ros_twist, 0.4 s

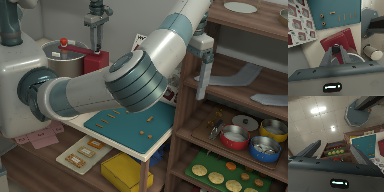R 400 -452 496, 0 0 -100, 0 100 0, 128. L 532 279 294, 0 0 -100, -94 -35 0, 33. Base. Camera -260 -1080 1012, 54 66 -53, 80 -60 7

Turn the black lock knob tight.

right_twist: {linear: {x: 0.000, y: -0.001, z: 0.000}, angular: {x: 0.00, y: 0.00, z: 0.00}}
right_gripper: {position: 0.128}
left_twist: {linear: {x: 0.001, y: 0.001, z: 0.000}, angular: {x: 0.00, y: 0.00, z: -1.97}}
left_gripper: {position: 0.020}
cmd_vel: {linear: {x: 0.000, y: 0.000}, angular: {z: 0.000}}
